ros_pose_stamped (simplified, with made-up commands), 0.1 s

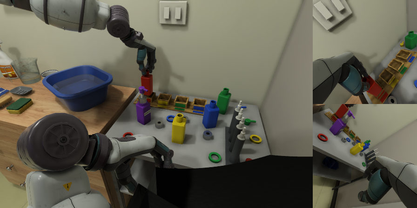R 377 -19 911, 0 -39 -92, 95 -29 12, 50, tips 22 23 154, 30 93 155, 6 93 154. L 826 238 975, -1 -1 -100, -98 18 1, 13, tips 22 -40 153, 30 -75 154, 6 -72 154. Base. Camera 163 -145 1306, 74 37 -57, 44 -90 -2
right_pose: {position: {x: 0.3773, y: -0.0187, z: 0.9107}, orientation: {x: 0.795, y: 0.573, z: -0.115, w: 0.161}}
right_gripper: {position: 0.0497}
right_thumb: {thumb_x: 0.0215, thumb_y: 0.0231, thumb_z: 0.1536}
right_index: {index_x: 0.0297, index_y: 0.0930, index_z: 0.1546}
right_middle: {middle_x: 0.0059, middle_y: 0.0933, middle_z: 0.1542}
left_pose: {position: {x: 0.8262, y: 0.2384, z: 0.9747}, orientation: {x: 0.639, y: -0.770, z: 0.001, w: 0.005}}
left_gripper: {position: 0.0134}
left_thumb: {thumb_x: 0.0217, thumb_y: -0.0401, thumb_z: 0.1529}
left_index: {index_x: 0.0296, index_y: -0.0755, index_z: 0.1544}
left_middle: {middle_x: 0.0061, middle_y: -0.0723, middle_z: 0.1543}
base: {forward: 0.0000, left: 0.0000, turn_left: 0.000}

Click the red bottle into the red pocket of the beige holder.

right_pose: {position: {x: 0.3774, y: -0.0188, z: 0.9107}, orientation: {x: 0.795, y: 0.573, z: -0.115, w: 0.161}}
right_gripper: {position: 0.0499}
right_thumb: {thumb_x: 0.0216, thumb_y: 0.0231, thumb_z: 0.1537}
right_index: {index_x: 0.0297, index_y: 0.0925, index_z: 0.1547}
right_middle: {middle_x: 0.0059, middle_y: 0.0935, middle_z: 0.1543}
left_pose: {position: {x: 0.8272, y: 0.2384, z: 0.9736}, orientation: {x: 0.639, y: -0.769, z: 0.001, w: 0.005}}
left_gripper: {position: 0.0000}
left_thumb: {thumb_x: 0.0228, thumb_y: -0.0543, thumb_z: 0.1485}
left_index: {index_x: 0.0292, index_y: -0.0662, index_z: 0.1513}
left_middle: {middle_x: 0.0065, middle_y: -0.0668, middle_z: 0.1518}
